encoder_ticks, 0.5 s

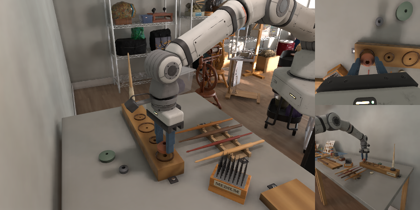R joints -34 66 47 0 67 0, 666 414 886, -1 -1 -100, 56 -83 0, 43. Torso joints 529. Camera 651 905 1258, 6 -89 -45, -100 -5 -3
1657,2804,2588,2048,2806,2051,43,529

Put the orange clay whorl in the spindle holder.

1656,2807,2595,2049,2789,2049,33,529
